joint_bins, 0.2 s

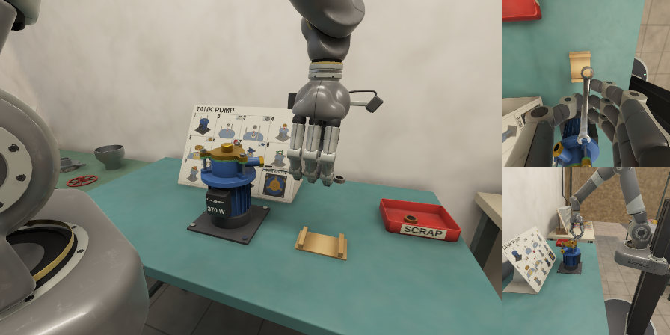R joints -16 19 -25 111 -10 66 131, 522 -51 183, -8 -1 -100, -95 -32 8, 7, tips 0 -17 176, 30 13 178, 0 13 178, -30 13 178. Torso joints 732. Camera 104 -285 371, 66 66 -36, 70 -71 -2

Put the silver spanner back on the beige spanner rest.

140 147 131 125 141 110 112 0 128 128 128 128 128 128 128 128 128 128 128 128 128
